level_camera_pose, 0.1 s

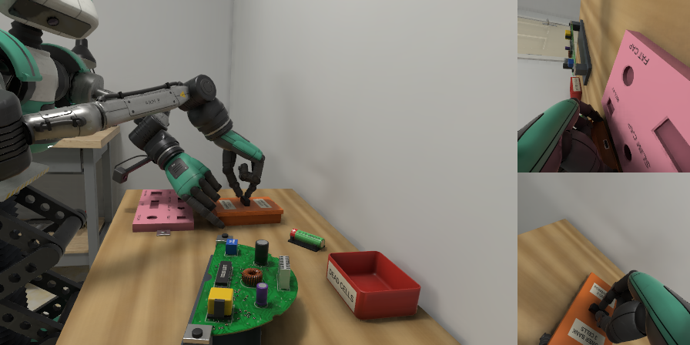R -24 214 709, -1 100 -1, 94 1 34, 0, tips 16 44 121, 16 63 124, 7 44 67, -10 42 60, -21 40 55. L -78 260 685, 63 74 22, -34 1 94, 57, tips 14 4 125, 14 -91 126, 6 -45 63, -10 -43 56, -22 -41 51. Base. Camera 1071, 1 23 97, 100 -6 0
R494554427499600499594501534000t500500500i500500500m500500500r500500500l500500500 L481565421563574522466501594057t500500500i500500500m500500500r500500500l500500500 B500500500

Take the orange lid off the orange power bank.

R495553428499600499594501533016t499481503i499506501m500500506r500498505l500500502 L481566422563575522466501594042t503460500i504541494
